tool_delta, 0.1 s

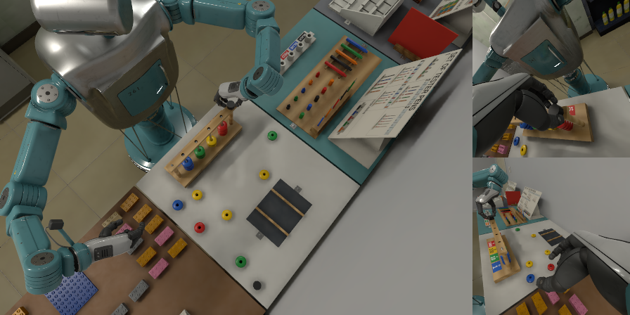R -284 809 67, 7 82 57, 99 0 -12, 28, tips 15 17 124, 15 77 126, 6 43 74. L -11 876 476, 0 100 0, 98 1 -20, 26, tips 16 -26 125, 22 -66 126, 3 -68 126. Base. Camera 1882, 1 95 31, 100 -1 0

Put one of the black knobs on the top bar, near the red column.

R500500500500500500501t500500500i500500500m500500500 L503502476500501497513t499506500i500493500m500494500 B500500500
